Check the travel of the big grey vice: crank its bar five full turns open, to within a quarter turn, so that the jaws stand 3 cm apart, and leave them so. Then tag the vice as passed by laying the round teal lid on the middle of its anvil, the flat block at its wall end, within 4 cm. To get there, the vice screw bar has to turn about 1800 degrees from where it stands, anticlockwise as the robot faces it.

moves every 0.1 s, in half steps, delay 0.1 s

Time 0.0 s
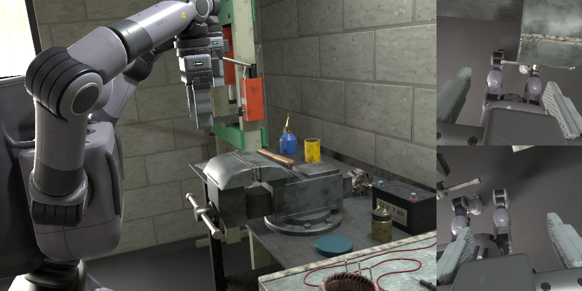C514 R489536448500600499519499402094e445507397 L496527544500600500520500402094e436506566

hold
R500496500 L500496500
R500486500e500484500 L500484500e500484500
R500470500e500468500 L500470500e499468502
R500456500e500458500 L500456500e500458500
R500448500e499456504 L500448500e500456485
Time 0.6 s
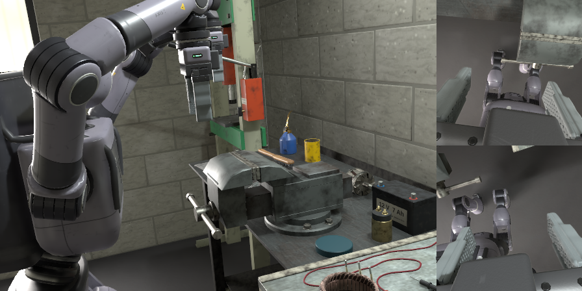C514 R489530448500600499519499402094e445502397 L496521544500600500520500402094e436501565

R500448500e499454504 L501448498e497454480
R500454500e499456502 L500454500e498456493
R500460500e501458498 L500460500e501458504
R500460500e500458500 L500460500e501458502
R500460500e500458500 L500460500e499458502
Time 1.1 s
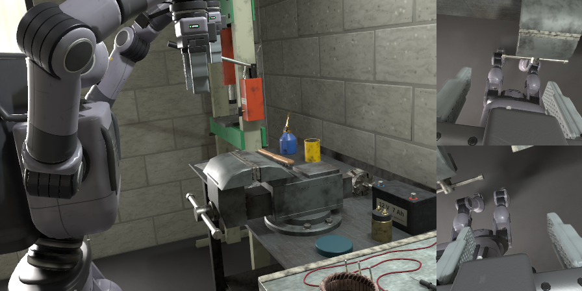C514 R489519448500600499519499402094e444492398 L496509544500600500520500402094e436491563

R500458500e500458500 L500456500e499458496
R500458500e500458500 L500458500e500458500
R500460500e500458500 L500460500e501458502
R500466500e501462496 L500468500e502462515
R500480500e502470494 L500480500e499468518
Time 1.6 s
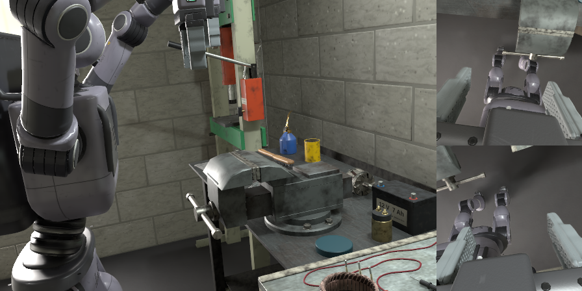C514 R489507448500600499519499402094e444479398 L496498543500600500520500402094e436478564

hold
hold
L500498500
hold
hold
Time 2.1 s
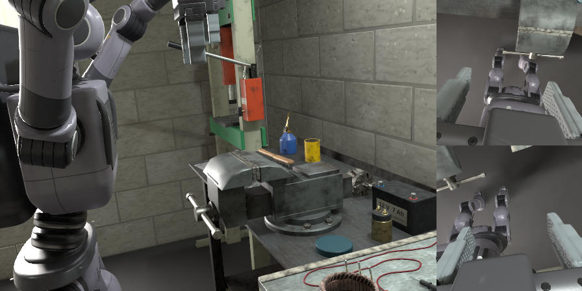C514 R489507447500600499519499402094e445477397 L496497544500600500520500402094e436476566

R499502502506502502460
R499508502513504506460
R497518503523506509460
R496524505530508511500
R496528507534510512460
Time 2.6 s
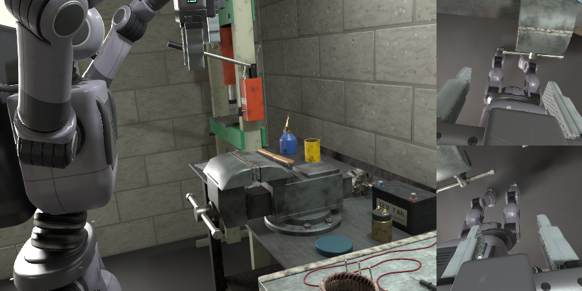C514 R489510448495599514515515402054e445482392 L496497544500600500520500402094e436476566

R498530508536512512460
R496530507534512512470
R496530507534512512500
R497532510535512510500
R497536510535514510500
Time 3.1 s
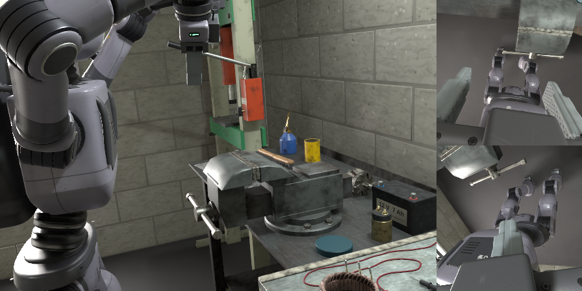C514 R488518451488588546501546411000e445494379 L496497544500600500520500402094e436476566

R497538510535514510500
R495540509535516508500
R497544512533516507500
R497546512533518507500
R499550512531518507500
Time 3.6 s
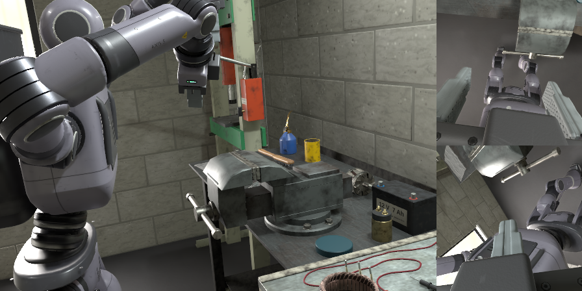C514 R487530454491569572485571431000e441514367 L496497544500600500520500402094e436476566

R498552514531520507500
R497556516531520507500
R497562518531522507500
R496566522529522506500
R497568526529522506500e458596500
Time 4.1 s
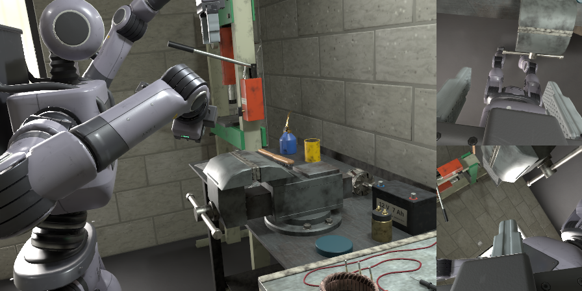C514 R486546458503545589469586458000e434543362 L496497544500600500520500402094e436476566

R498568535529522508500
R499570541528522510500
R500570550530522511500
R501568554528522510500
R500564556524524509500
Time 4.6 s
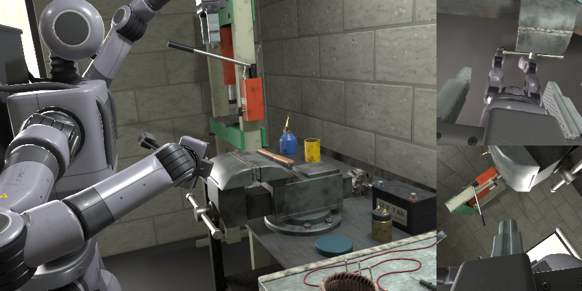C514 R485564470519520596456589490000e427557364 L496497544500600500520500402094e436476566

R500564558521526508500
R500556552515522506500
R499544539509518505500
R499536531505516504500
R498534529504516501500
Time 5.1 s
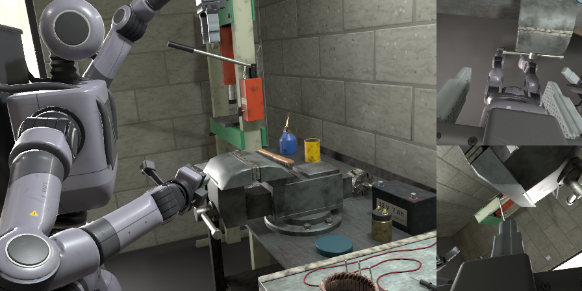C514 R485577483537509593452587511000e433564368 L496497544500600500520500402094e436476566

R499536527504516501500
R498552535505522504500e524548532
R493568546505530504500e508588552
R492564543503528503500e497588553
R494546529499520502500e490564541
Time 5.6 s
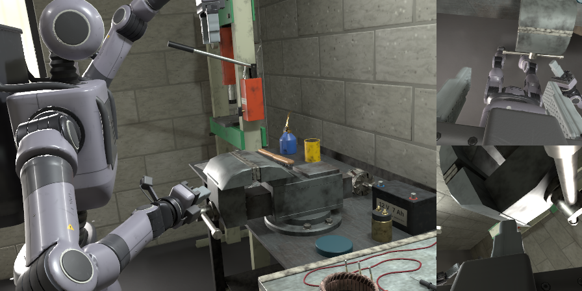C514 R484590493555505583454585525000e438578377 L496497544500600500520500402094e436476566

R496524513499512502500e491534523
Re496510507
R500502500
hold
hold
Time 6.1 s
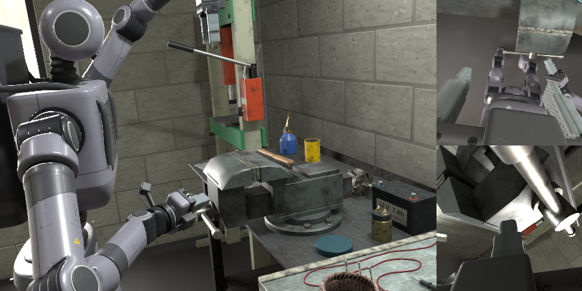C514 R483594495560506580455585528000e437583380 L496497544500600500520500402094e436476566

Re509494498
Re518488497
Re523486498
R502494507503504497500
R501484519506508493500
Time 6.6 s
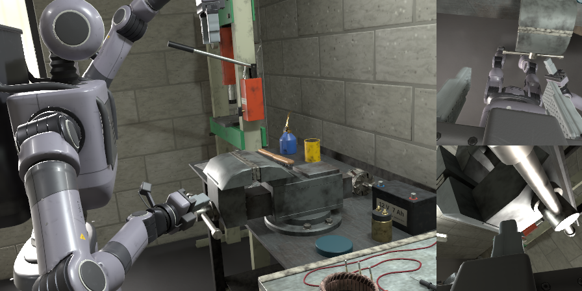C514 R483593495561504579456585529000e440581381 L496497544500600500520500402094e436476566

R497476539513514489500
R496470557518522482500
R491478574521526479500e478588606
R486490585521526479500
R482512591518522482500
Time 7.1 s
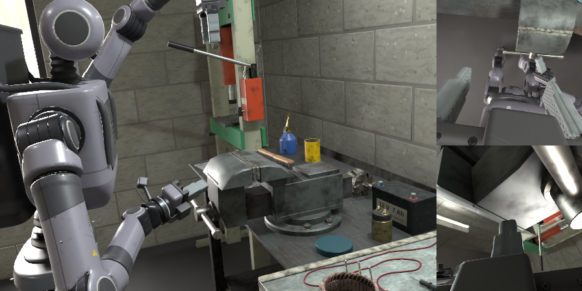C514 R482588509572485568474585546000e437596396 L496497544500600500520500402094e436476566

R478536590514516487500
R478556577509510492500e498526593
R481572557e508512565
R491584533498500501500e504506537
R495594511494498507500e503502518
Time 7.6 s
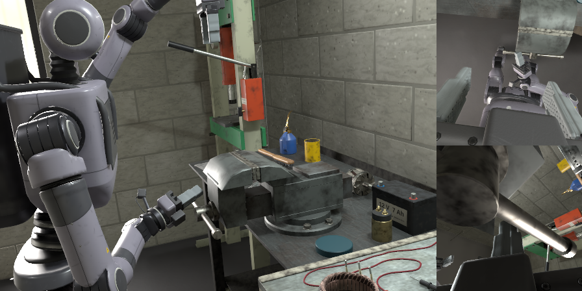C514 R477601528577472557488582556000e433608426 L496497543500600500520500402094e436476566

R504612487490498512500e501500496
R516610459490500512500
R527596429490502512500
R533572406490502512500
R540542389492502512500
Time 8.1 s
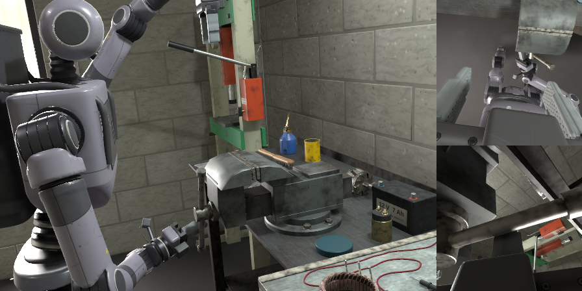C514 R479623520578482559481584551000e434607422 L496497544500600500520500402094e436476566

R543504381495504511500
R540464391e515454398
R533430407498504501500e517448405
R525404436501502496500e511452424
R514386465504502493500e507462448
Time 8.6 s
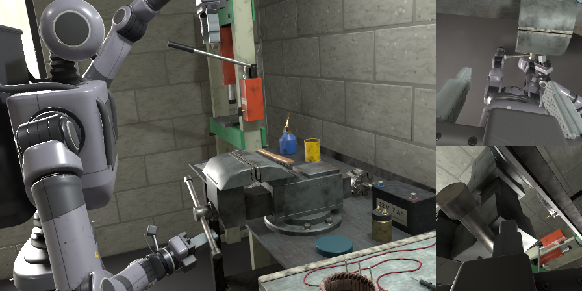C514 R487615494580489559477585547000e436596395 L496497544500600500520499402094e436476566

R504376495507502490500e507480477
R490378528510500488500e507502510
R476398562510498486500
R467418586510498486500
R460450601510496488500
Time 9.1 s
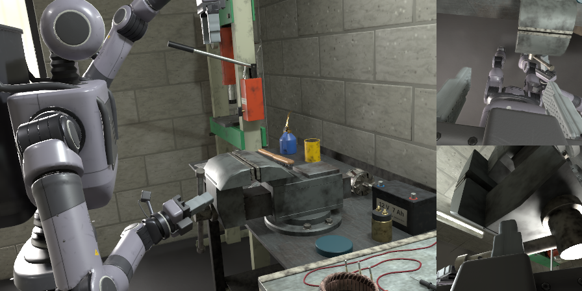C514 R485591504579478557485584553000e437598400 L496497543500600500520500402094e436476566

R458486611509494492500
R460528603e495534596
R465562592501494498500
R474590568498494501500
R483614543496494507500
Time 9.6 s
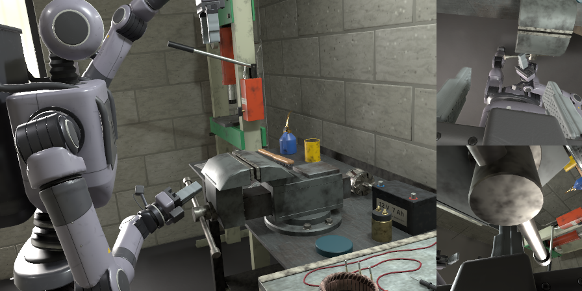C514 R476599526576472559487582555000e435607423 L496497543500600500520500402094e436476566

R498620506493498510500
R511618470490500512500e501500488
R523600436490500512500e510492459
R532580411490502514500e511484434
R539550393492504512500
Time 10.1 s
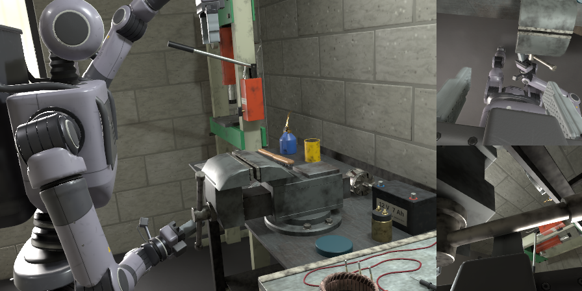C514 R478624518577483561479584550000e435606418 L496497544500600500520500402094e436476566

R542516383493504510500
R540474389
R535438402
R527410427502504499500e513446418
R517390455504504495500e513454441
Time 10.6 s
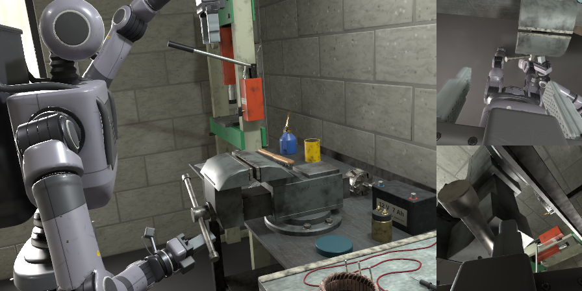C514 R485617494579489561475585547000e438595395 L496497544500600500520500402094e436476566

R506378487507502491500e511474470
R494376519510500488500e509496498
R480394555510498488500e507522535
R468414582510498486500e503542568
R461446599510496488500e499552589
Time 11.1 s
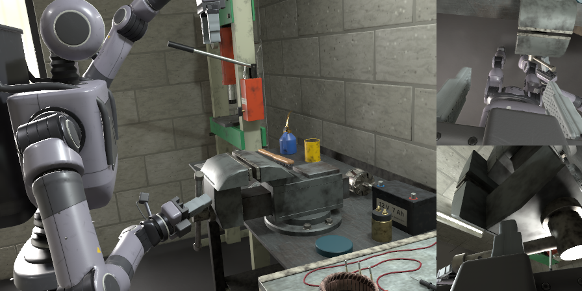C514 R484591502578479559483584552000e440596398 L496497543500600500520500402094e436476566

R456478610509494490500e495550603
R459520607e490540599
R462554597503494497500e489532590
R471586573498494501500e489522568
R481610551494494507500e491514547
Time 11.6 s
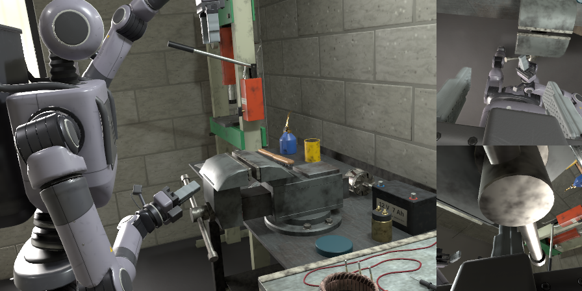C514 R475598526575472560486582555000e437606421 L496497543500600500520500402094e436476566

R496620513493498509500e492506521
R507622477492498512500e495500494
R519608443490500514500e500494465
R528586418490502512500e505486441
R536556398490502512500e511476420
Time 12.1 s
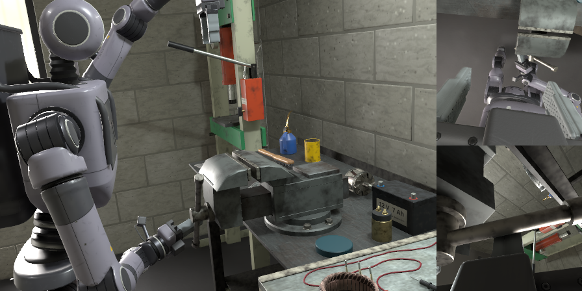C514 R476623519576482562479584550000e437606418 L496497544500600500520500402094e436476566

R541528385493504510500e513464404
R541486387496504507500
R535450400
R528432423
R519434449501502498500
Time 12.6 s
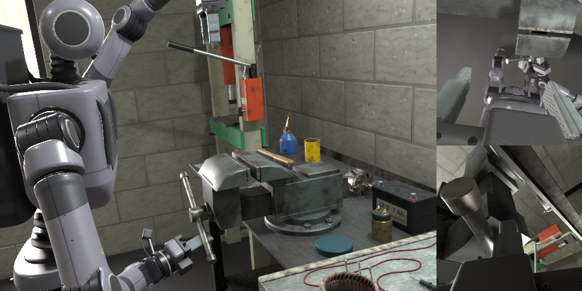C514 R484618495578489562475585547000e439595395 L496497544500600500520500402094e436476566

R510452474
R506476487
hold
hold
R501472496502500499500
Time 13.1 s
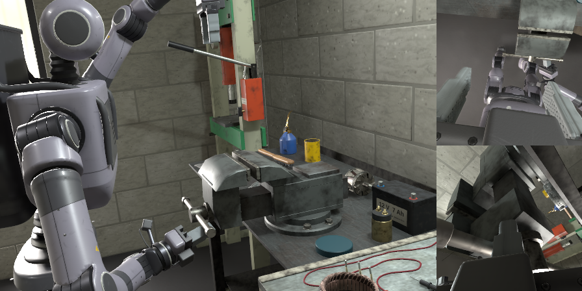C514 R485612491578488561476585547000e440592391 L496497544500600500520500402094e436476566

R499444498503500497500e508486488
R494408513507500491500e512492495
R486396533509500490500e509506513
R476400562512498487500e506528543
R465418584510498486500e505544570
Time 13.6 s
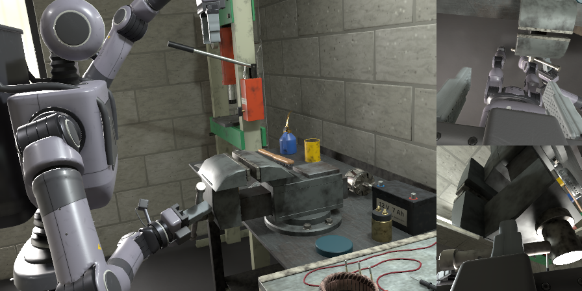C514 R483594498578481560481584551000e441593394 L496497544500600500520500402094e436476566

R458452602510496488500
R455484612509494492500
R458528609506494495500
R462562595502494499500
R472592569497494503500e491522566
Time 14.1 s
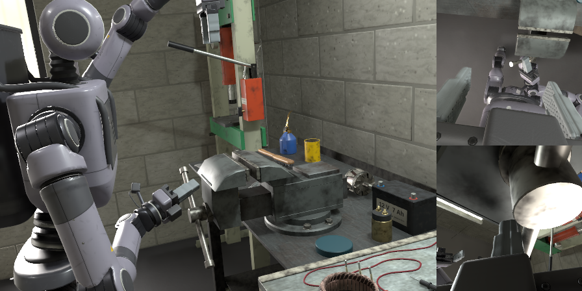C514 R475592520575472560486582556000e440603414 L496497543500600500520500402094e436476566

R481614544494496507500e493512546
R498624508493498510500e493506517
R510620472492498512500e495500490
R520604437490500512500e501492459
R529582413488502511500e508482436
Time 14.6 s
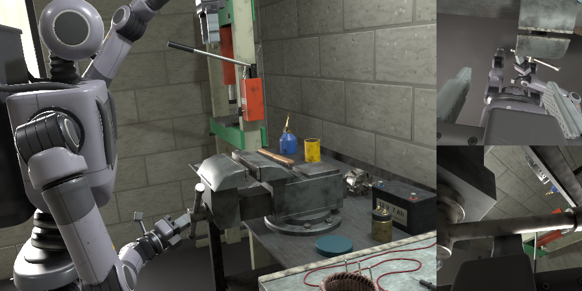C514 R473620522575480563479583551000e438606420 L496497544500600500520500402094e436476566

R537550392488502511500
R542516383493502510500
R540474391496504505500
R534440404
R524410432501502498500e514444421
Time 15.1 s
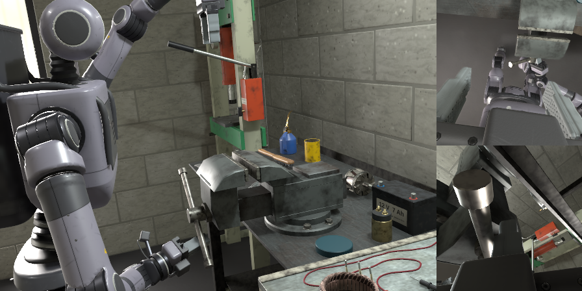C514 R482620496577489563474585546000e440595397 L496497544500600500520500402094e436476566

R514390460504502495500e516452444
R504376493509502490500e512472472
R493378525512500489500e510496503
R477398560512498489500e507526540
R467420584510498488500e505548570
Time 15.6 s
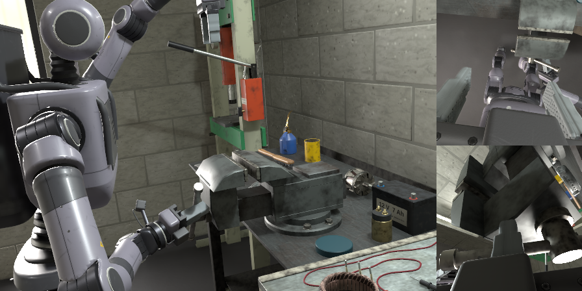C514 R482596496576483562479584550000e443589390 L496497543500600500520500402094e436476566

R457452604510496488500e500558596
R455486612509494490500e494556607
R457528606e490546601
R463564593
R471596571497494503500
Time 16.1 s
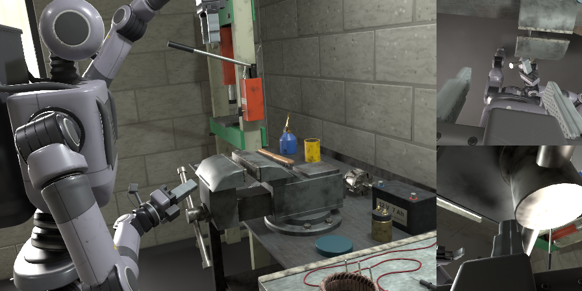C514 R473594522574472561485582555000e441604417 L496497543500600500520500402094e436476566

R481616544494494507500
R496626505493496510500e492506514
R510620472492498512500e498498491
R523604436490500512500e505490460
R530580411488502511500e508482436
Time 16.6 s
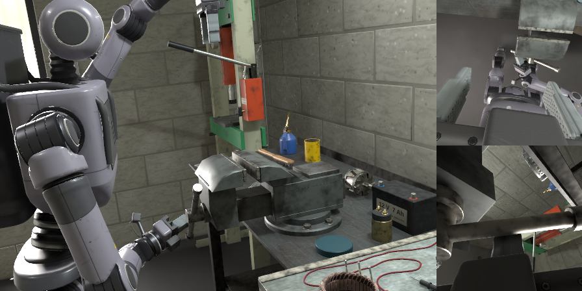C514 R472620522574480565478583550000e439605419 L496497544500600500520500402094e436476566

R538550390488504511500e510470413
R542516383493504509500e514458402
R540474391496504505500e516448403
R533438407
R524408432501502498500
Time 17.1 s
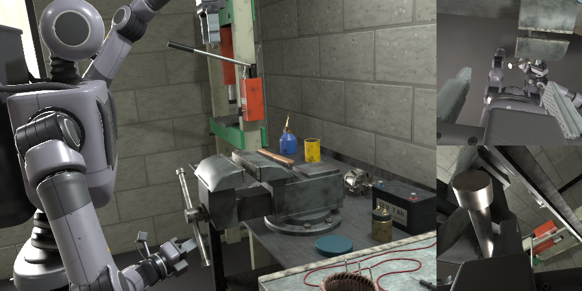C514 R480620496576490564473585546000e442594396 L496497544500600500520500402094e436476566

R514390458504502493500
R504378493509502490500
R490382526509500490500e513496504
R476400562510498488500e516524540
R465420586512496487500
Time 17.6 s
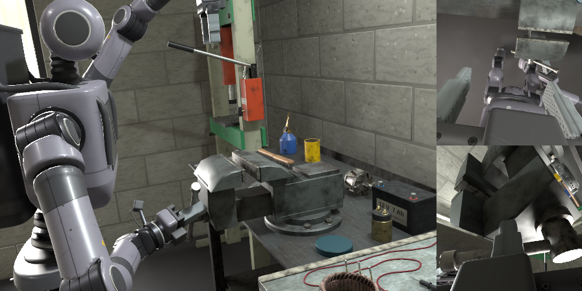C514 R480594497575482563479584550000e445590392 L496497544500600500520500402094e436476566

R458454602512496489500
R456488610509494492500
R459532607e492548602
R465560594e489534588
R472572569498494501500
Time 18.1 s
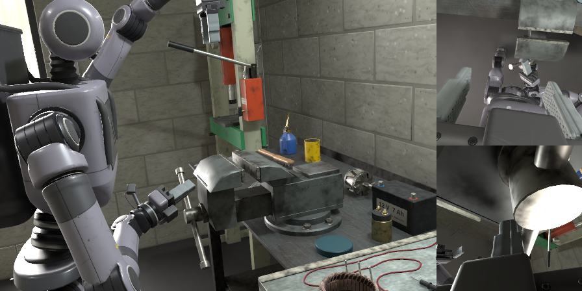C514 R472592520573473563484582555000e443601412 L496497543500600500520500402094e436476566

R481568543
R493544519
hold
hold
hold
R498490485497498497500
